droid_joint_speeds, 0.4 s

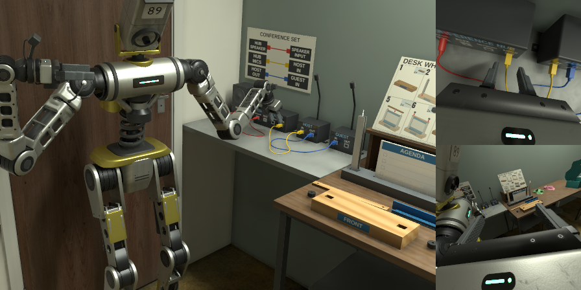R joints 20 47 49 124 -45 91 -15, 265 -275 454, 30 95 -7, 95 -30 4, 110. L joints 8 29 104 94 -8 -87 -12, -21 745 72, -6 56 -83, 99 11 0, 39. Torso joints 462. Base. Camera 1496 -778 737, -74 58 -35, 61 80 3

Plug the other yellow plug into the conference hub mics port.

[0.00, 0.00, 0.00, 0.00, 0.00, 0.00, 0.00, 0.00, 0.15, -0.26, -0.22, 0.91, -0.10, -0.53, 0.03, 0.54, 0.000, 0.000, 0.000, 0.000]
